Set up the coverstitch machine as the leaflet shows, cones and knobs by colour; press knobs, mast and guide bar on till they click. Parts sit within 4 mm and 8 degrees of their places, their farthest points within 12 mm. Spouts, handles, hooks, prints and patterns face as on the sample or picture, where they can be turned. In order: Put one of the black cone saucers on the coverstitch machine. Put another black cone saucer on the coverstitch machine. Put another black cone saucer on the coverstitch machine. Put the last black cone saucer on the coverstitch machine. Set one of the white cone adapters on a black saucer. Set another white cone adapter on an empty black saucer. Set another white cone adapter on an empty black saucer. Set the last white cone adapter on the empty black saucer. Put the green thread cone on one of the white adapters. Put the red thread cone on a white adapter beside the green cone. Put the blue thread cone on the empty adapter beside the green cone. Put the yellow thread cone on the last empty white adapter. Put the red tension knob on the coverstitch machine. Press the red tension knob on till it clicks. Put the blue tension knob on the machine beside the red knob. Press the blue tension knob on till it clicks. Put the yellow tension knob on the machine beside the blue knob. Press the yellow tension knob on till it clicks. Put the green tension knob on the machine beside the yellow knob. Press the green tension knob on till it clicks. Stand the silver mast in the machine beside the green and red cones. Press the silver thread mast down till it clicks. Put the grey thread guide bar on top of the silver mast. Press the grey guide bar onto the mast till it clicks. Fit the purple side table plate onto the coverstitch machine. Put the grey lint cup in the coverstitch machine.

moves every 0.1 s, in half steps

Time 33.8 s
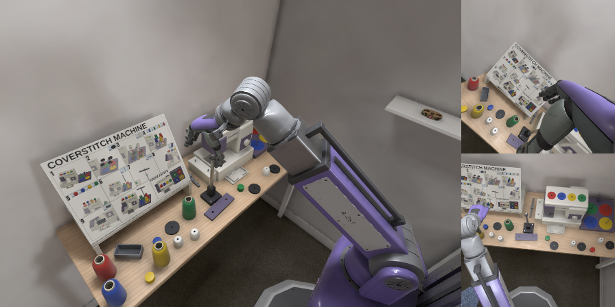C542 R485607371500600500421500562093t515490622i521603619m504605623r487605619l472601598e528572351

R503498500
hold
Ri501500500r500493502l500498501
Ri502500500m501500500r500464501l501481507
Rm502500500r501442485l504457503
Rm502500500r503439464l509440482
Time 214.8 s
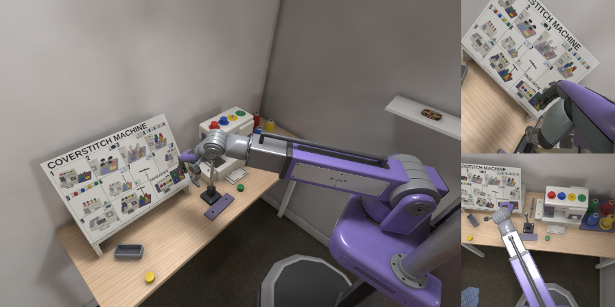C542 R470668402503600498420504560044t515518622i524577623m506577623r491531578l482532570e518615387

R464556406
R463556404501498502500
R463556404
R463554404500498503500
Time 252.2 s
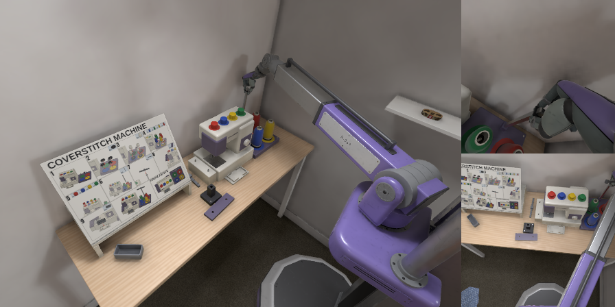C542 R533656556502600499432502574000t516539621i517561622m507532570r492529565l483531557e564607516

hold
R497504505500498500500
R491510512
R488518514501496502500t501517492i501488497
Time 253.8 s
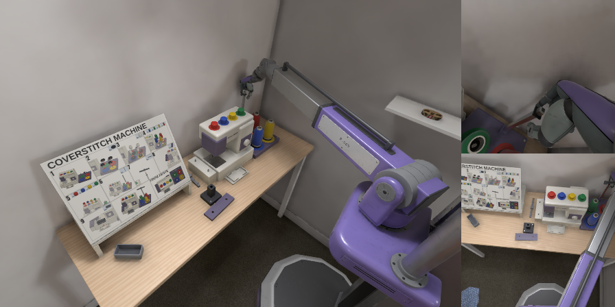C542 R531663559502600500431501572013t515525621i515572623m507534581r492530572l482531564e562613519

Rm500503505l500501506
Rm500501503r500501503
Rt500500501m500501503r499501503
Ri500499500m500501503r499501503l500501502
Rl501501502
R502488499r500500501
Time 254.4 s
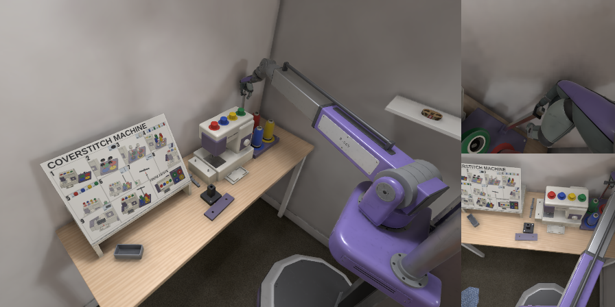C542 R531663559502600500431501572014t515524622i515571623m507536587r491532578l481532570e562613519

R502472499l501500501
R502458499
R502448496
R502448496
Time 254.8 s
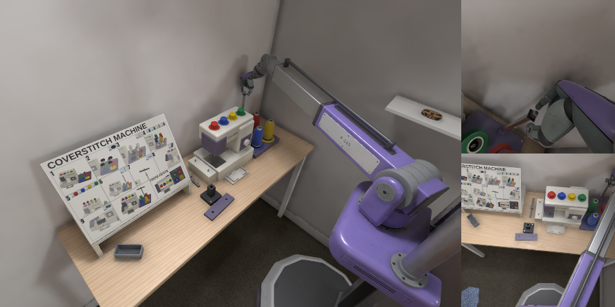C542 R531656559502600500431501572014t515524622i515571623m507536587r491531578l482532570e562607519

R503454495
R507460492497500500500
R513464487497502500500
R515470483496502498500
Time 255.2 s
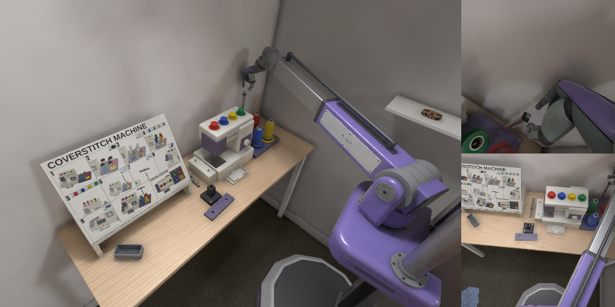C542 R532648558502600499431502572014t515524622i515571623m507536587r491531578l482532570e563600518

R515482480496502498500
R512502486496502498500
R507522489
R505526493499502498500
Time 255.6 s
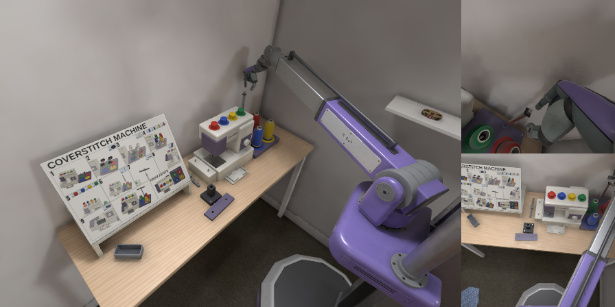C542 R534648555503600496432505573014t515524622i515570623m507536587r491531578l482532570e564599516

R502516496
hold
hold
hold
R501502502
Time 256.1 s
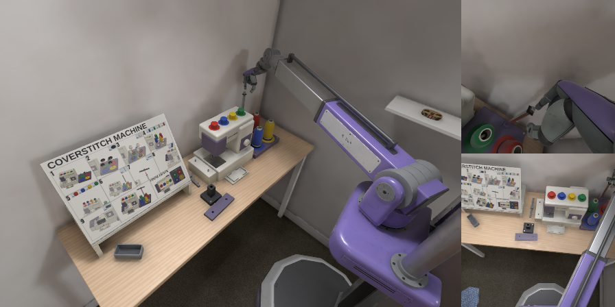C542 R534650555503600496433505574014t515524622i515570623m507536587r491531578l482532570e564601516

R500508503
R500514503
R500518500
R502522499
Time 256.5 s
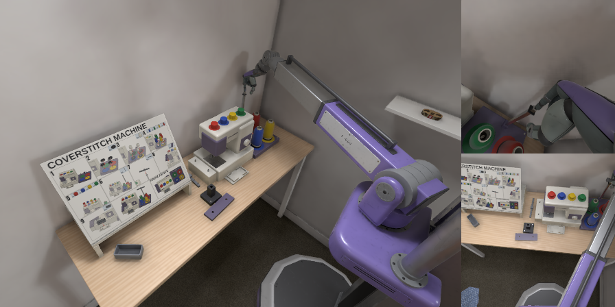C542 R534654556503600496433505574014t515524622i515570623m507536587r491531578l482532570e564604517

R502522499
R503522498
R502526499
Ri500504500
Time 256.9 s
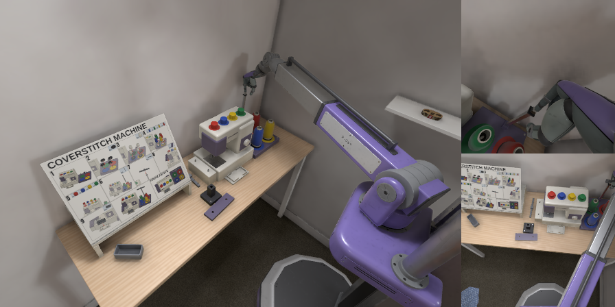C542 R534654555502600498433503574013t515524622i515567623m507536587r491531578l482532570e564606516

R500518500i500506501
R502494499i501503500
R502472499
R500470500i500503500
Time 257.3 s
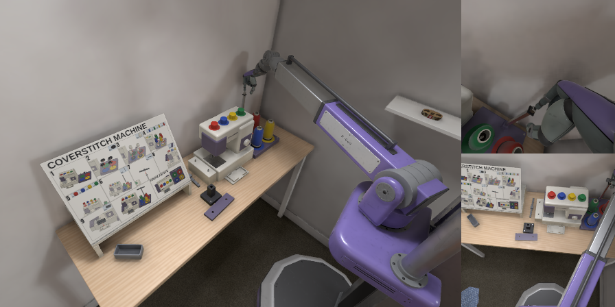C542 R534652556503600497433504574015t515524622i516572623m507536587r491531578l482532570e564604516

Ri499500500
R502492499499500498500i500498500
Ri500498500
hold
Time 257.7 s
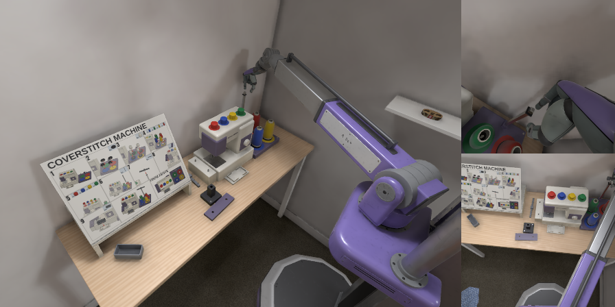C542 R534650556504600496433506574014t515524622i515571623m507536587r491531578l482532570e564601517

R499490493t500501500i500499500
R497474487i500499500
R490464467502498499500
R479466440504498499500
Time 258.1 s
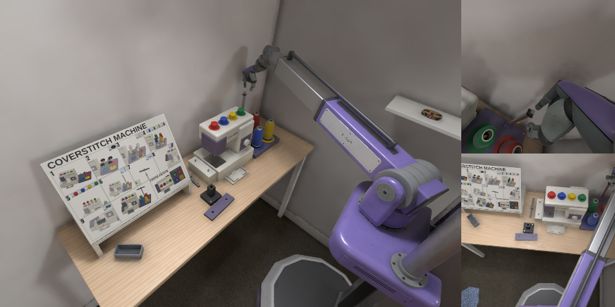C542 R532646552504600497432505573013t515525622i515570623m507536587r491531578l482532570e563598514

R470476414506496498500
R465484398505496496500
R460490391505496496500
R459494390505496496500
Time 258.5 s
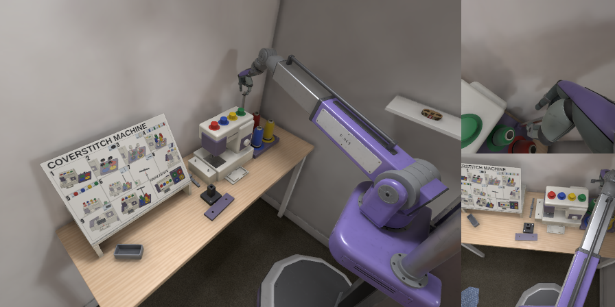C542 R525643533506600501431504572013t515525622i515570623m507536587r491531578l482532570e557596496

R461496388505496496500
R461496388505496496500
R461496388508496497500
R459498390508496497500
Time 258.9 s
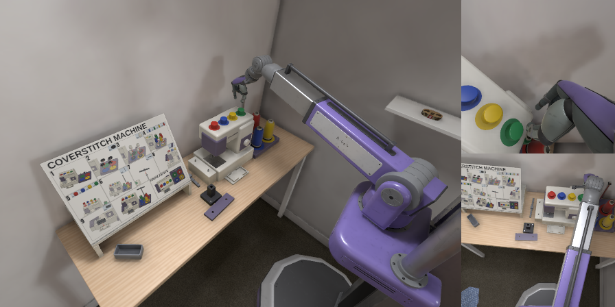C542 R517643511509599506429502570013t515525622i515570623m507536587r491531578l482532570e551596474

R460498391505496496500
R460498391505496496500
R461498388505496496500
R461498388506496498500
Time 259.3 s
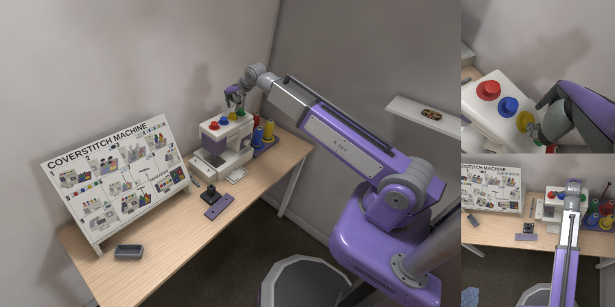C542 R509643490511599510427501568013t515525622i515570623m507536587r491531578l482532570e545597453

R462500390506496498500
R460500391505496496500
R460500391505496496500
R460498391505496496500
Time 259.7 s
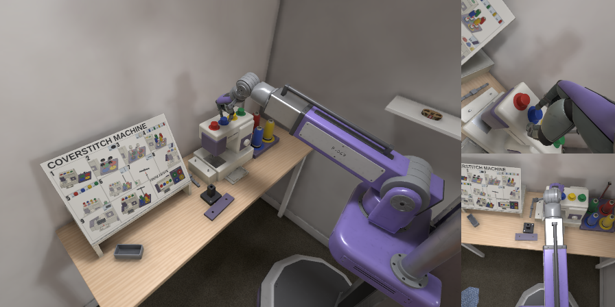C542 R501643468513598515425500567013t515525622i515570623m507536587r491531578l482532570e539598433

R465500400504496499500
R470500414504496499500
R480500442
R491498472
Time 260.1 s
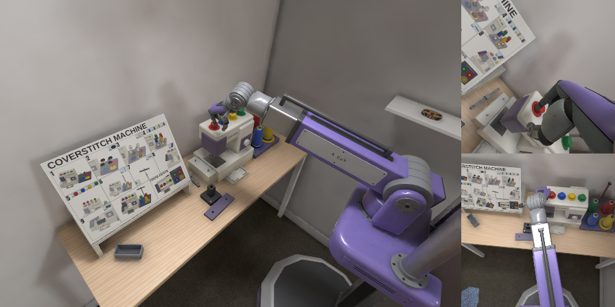C542 R496643453514597518424499565013t515525622i515570623m507536587r491531578l482532570e534598418

R499498493
hold
hold
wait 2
R504498505
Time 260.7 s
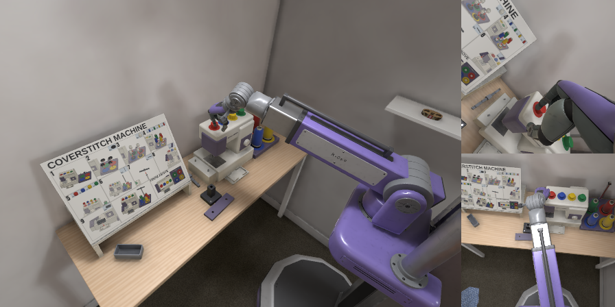C542 R496643453514597518424499565013t515525622i515570623m507536587r491531578l482532570e534598417

hold
hold
hold
B501500500
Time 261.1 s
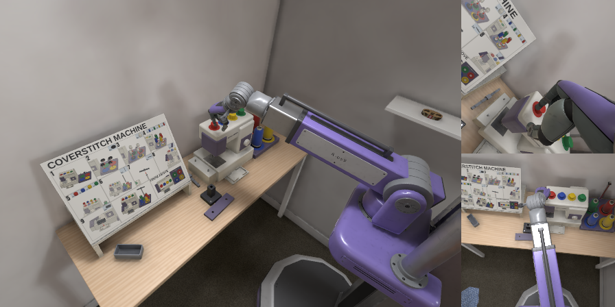C542 R496643454514597518424499565013t515525622i515570623m507536587r491531578l482532570e534598418

B508495500
R503500500 B520486500
B532477500
B539472500
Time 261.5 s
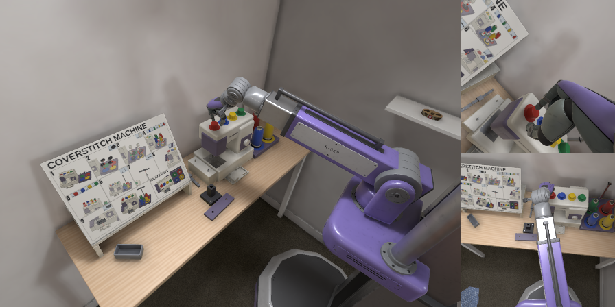C542 R493643465514597518424499565013t515525622i515570623m507536587r491531578l482532570e532598427

B540472500
B534476500
B523484500
hold
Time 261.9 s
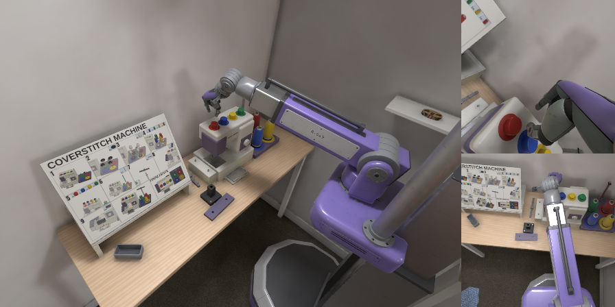C542 R488644481514598517424499565013t515525622i515570623m507536587r491531578l482532570e527598443

hold
R499498493 B500500500
R485510487
R469524476
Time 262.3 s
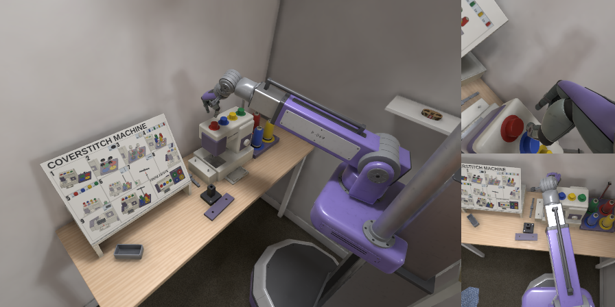C542 R486645478514597518424499565013t515525622i515570623m507536587r491531578l482532570e525599443

R453540453502500499500
R445556439
R443576440503498498500
R448590447
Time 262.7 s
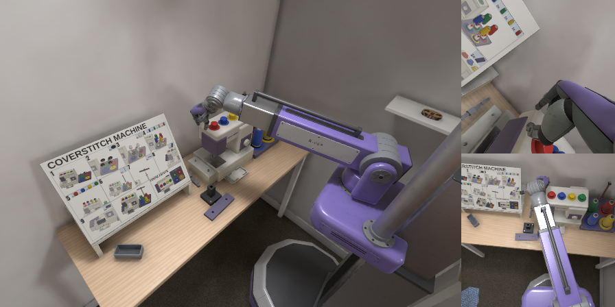C542 R475657468515597519424499565013t515525622i515570623m507536587r491531578l482532570e516608435

R458602457502498499500
R467608465503498500500
R475614474
R478616479
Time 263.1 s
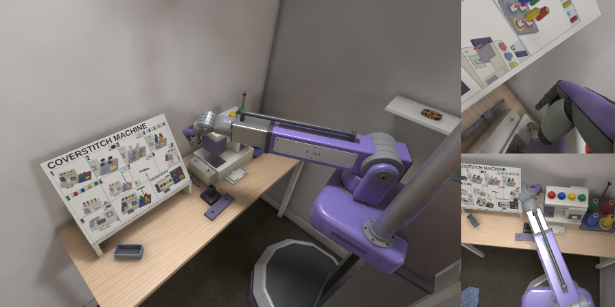C542 R469679461516596521423498564013t515525622i515570623m507536587r491531578l482532570e509625428

R482616481502500499500
R482616481
R481614479502500499500
R478608479
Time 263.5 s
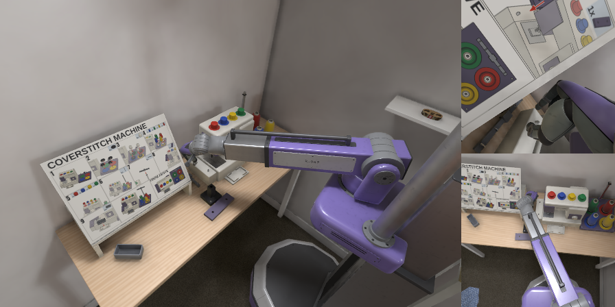C542 R464702457517596522423499564013t515525622i515570623m507536587r491531578l482532570e504645425

R485590484
R493568491501500502500
R499536496
hold
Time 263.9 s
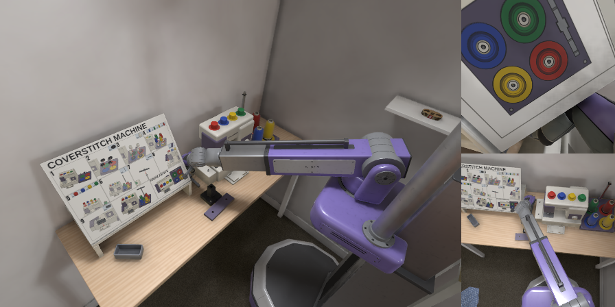C542 R462714455516596523423498564013t515525622i515570623m507536587r491531578l482532570e501658423

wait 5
R501498502
hold
hold
hold
R504512505499500498500
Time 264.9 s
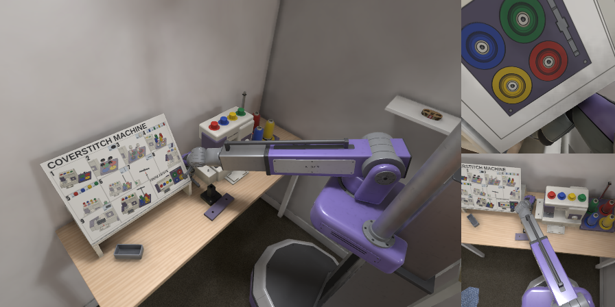C542 R462714455516596523423498564013t515525622i515570623m507536587r491531578l482532570e501658423

R505528506
R505536506
R502534503t500502500i500496500
R503524500t500506500i501492499
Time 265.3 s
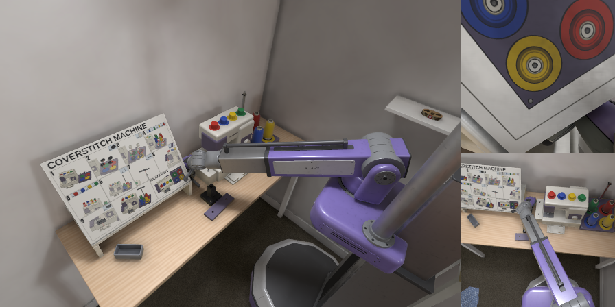C542 R463720456517596522423499564012t515525622i515569623m507536587r491531578l482532570e501663424

R503512500
Rt500506500
Rt501506499i500502500
Rt501506499
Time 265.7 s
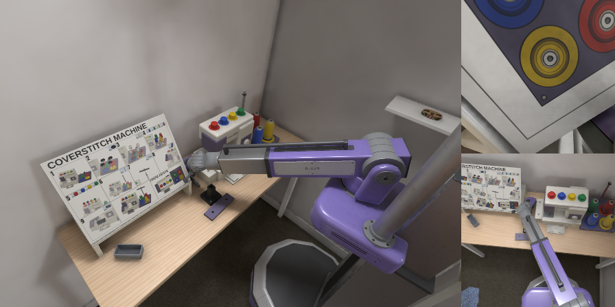C542 R463721456517596522423499564008t514528623i516566623m507536587r491531578l482532570e501664424

Rt501507499i500502500
Ri500502500
Rt502503500i500502500
Rt502503501i500502500
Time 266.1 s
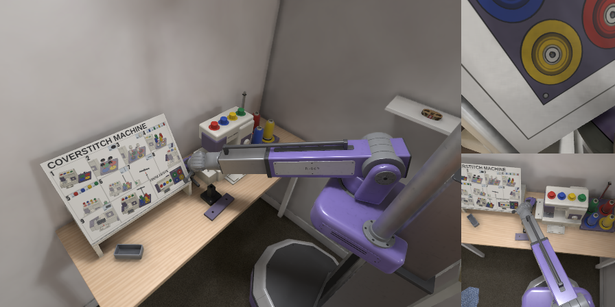C542 R463721456517596522423499564003t513535621i515570623m507536587r491531578l482532570e501664424

Rt502501500i500498500m500500499
Rt503504498i501493499m500499496r500499496l501500497
Ri501491499m500498496l502499496
R501502502t502504499m500498496r500499496
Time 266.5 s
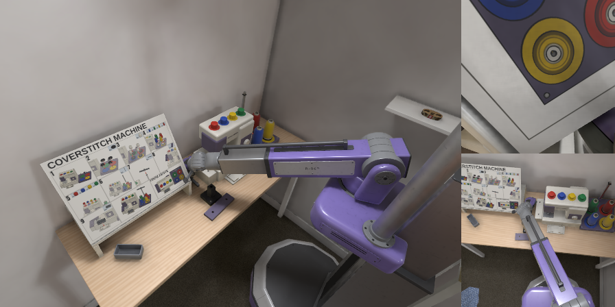C542 R463721456517596522423499564001t514536620i516569623m507535584r491531575l482531567e501664424

Rm500498496r500499496l502499496
Rm500498496r500499496l501499496
R503498500m500499496r500499496l501499496
R503492500m500499496r500499496l501500497
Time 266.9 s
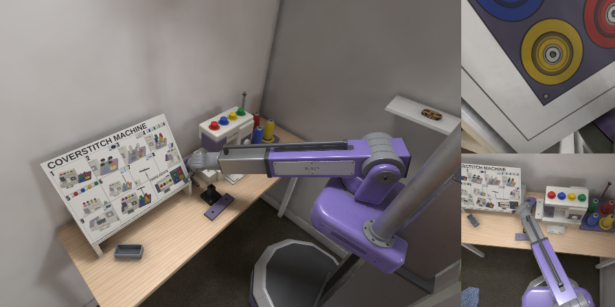C542 R463721456517596522423499564000t514536621i516568623m507533579r492529572l483530562e501664424

R501482502t502505498m500499496r500499496l501500497
R501474502t501505498i500495499m500499496r500499496
R503480500t501503499i500499500m500500497l500501499
R503490500t501500500i500499500m500501500r500501498l500501502
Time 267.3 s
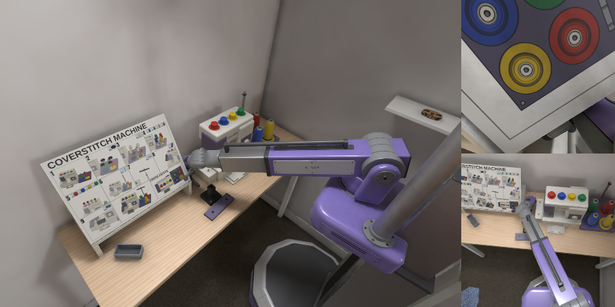C542 R463718456517596522423499564000t515539620i516565622m507532575r492528568l483530559e501661424

Rm500501502r500501500l500501503
Rt500495502i499503500m499504512r500503510l499502511
Rt499500502i499500500
hold
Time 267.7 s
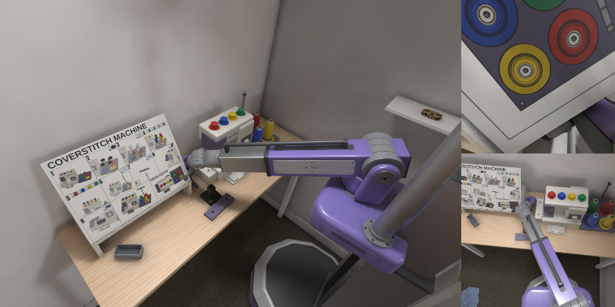C542 R463718456517596522423499564000t515536622i515567623m506536585r492531577l482532569e501661424

Rt500504500m500501503
Rt500505500i500498500
Ri500498500
Rt500504500i500497500
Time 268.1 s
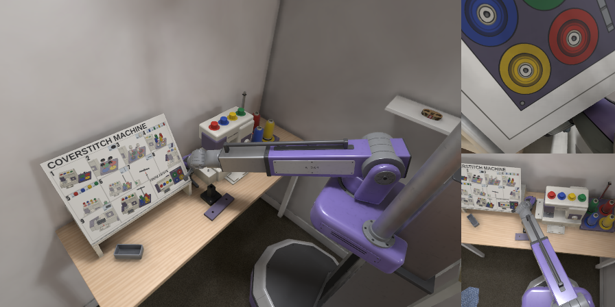C542 R463718456517596522423499564000t515540623i515564623m506537587r492532578l482532570e501661424

Rt500504500i501496500
Ri501495499
Rt500504499i501495499
R503498500500498500500t500494499i500501500
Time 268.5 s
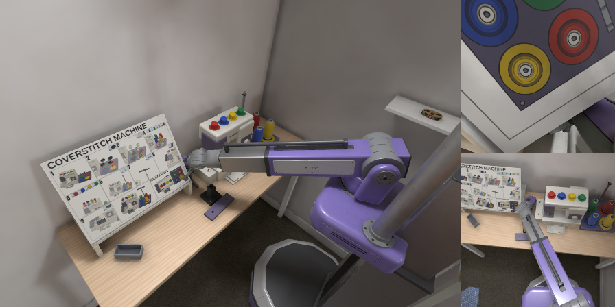C542 R463718456517596522423499564000t516540623i517559622m506537587r492532578l482532570e501661424

R503498500498492501500t500490499i499506501
R502496499500486503500t499487499i498509501
R500496500498478504500t500487500i499510501
R501496502498474504500t500488500i500511501
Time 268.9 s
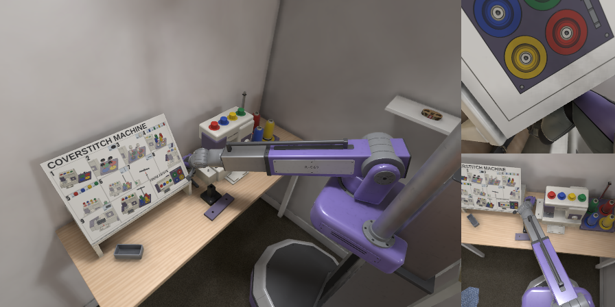C542 R462718456513596523417498555012t515526622i515569623m506537587r492532578l482532570e504661425

R501498502495470504500i500508500
R502496499495470504500t500495500
R502496499495470504500
R503496500495470504500
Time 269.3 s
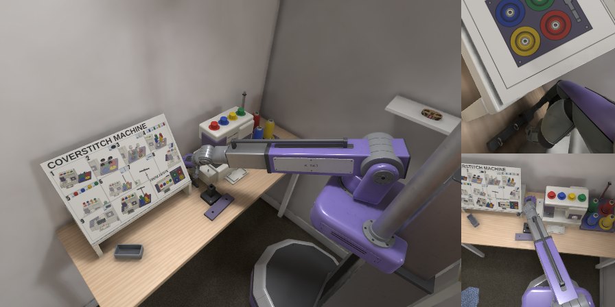C542 R462717456507597523407498538021t515520622i515575623m506537587r492532578l482532570e508660429

R503498500495470504500
R501498502497474502500
R501496502497480502500
R501496502497488502500
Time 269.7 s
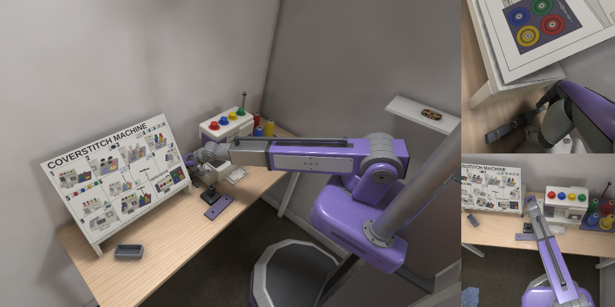C542 R462717456502598521403497522021t515520622i515575623m506537587r492532578l482532570e511660434

R501496502500494503500
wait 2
R503498500
hold
R503500500
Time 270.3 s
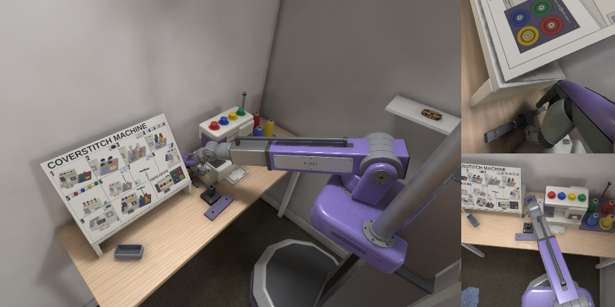C542 R462717456500598522402496521021t515520622i515575623m506537587r492532578l482532570e512660434

R504500499
hold
hold
R501498502499500498500
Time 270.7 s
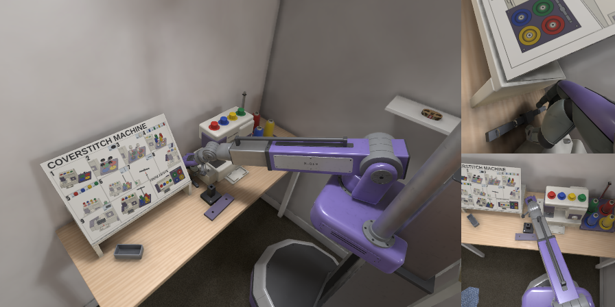C542 R462717456501598521402496521021t515520622i515575623m506537587r492532578l482532570e512660434

hold
R501500502
R502510499
R500524500500498500500
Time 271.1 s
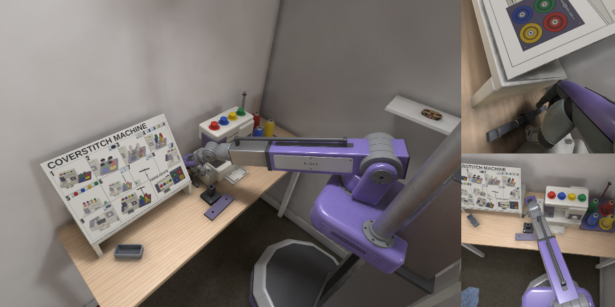C542 R462719456501598521402497521021t515520622i515575623m506537587r492532578l482532570e512661434

R500530500
R501530502t500503500
R503520500t500506500i500497500
R503510500t500505500
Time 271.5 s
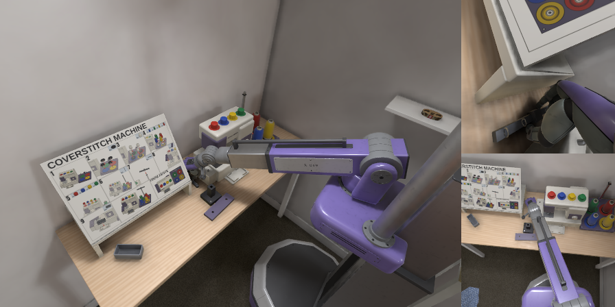C542 R462724456501598521402497520018t515522622i515574623m506537587r492532578l482532570e511666435

R503504500t500505500i500496500
R501504502t501508500i500494500
Rt501511500i500492500
Rt501513499i501491499
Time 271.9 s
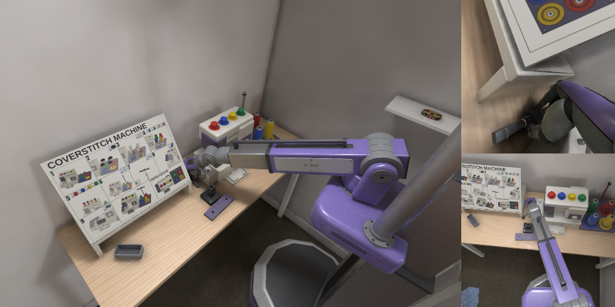C542 R462724455502598521402497520011t514526623i515568623m506536587r492532578l482532570e511666435

Rt501505499i500496500
Rt502509497i501493499m500499498r500499497l501500499
Rt503515494i502486497m500498496r500499496l501499496
Rt503519493i502483496m500498496l502499496
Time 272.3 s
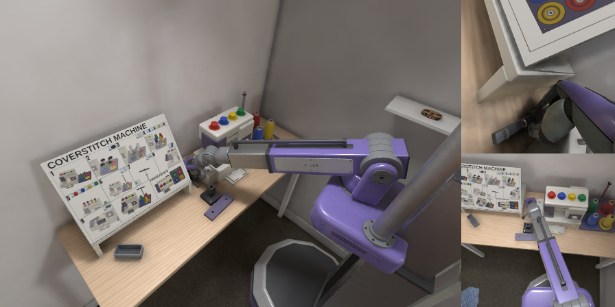C542 R462724456502598521402497520009t514527622i516566623m506535584r492531576l482532568e511666435

Rt503520493i502483496m500498496r500499496l502499496
Rm500498496r500499496l501499496
Rm500498496r500499496l501499496
Ri503483496m501499496r500499496l501499496
Rm501499496r500499496l501500496
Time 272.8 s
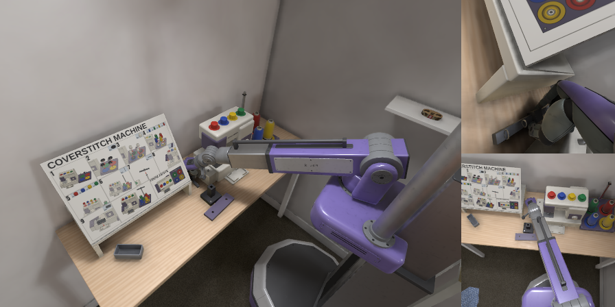C542 R462724456501598521402497520007t514527622i516566623m507533579r492530571l484530561e511666435

Rm500499496r500499496
R501500502m500499496r500499496l500500498
R501494502m500499496r500499496l500500498
R501482502
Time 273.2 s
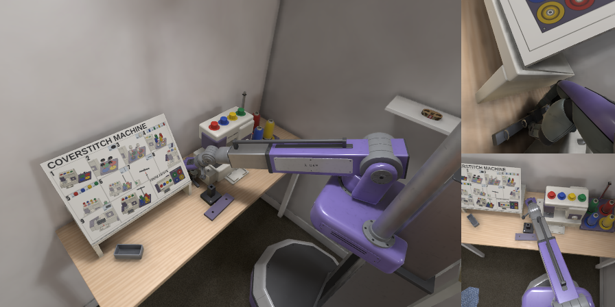C542 R462724456501598521402497520006t514528622i516566623m507532574r492528567l484530558e511666435

R501470502t503517496i501485497m500500497r500500496l500501499
R501468502t502511497i500491498m500500497l500501499
R503480500t502508498i500492499m500501498l500501500
Rt502510498i501493499r499501498
